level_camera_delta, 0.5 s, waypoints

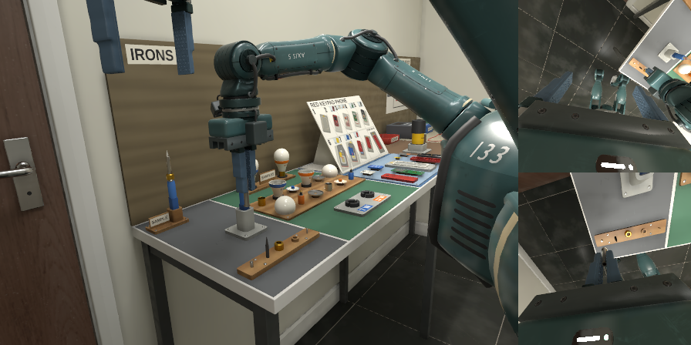R -34 167 563, -1 100 0, 68 1 73, 8. L -118 -33 394, 0 100 0, 40 0 92, 110. Base. Camera 331, -1 25 97, 100 6 0

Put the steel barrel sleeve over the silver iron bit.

R491427587500500500492 L500500500 B500500500
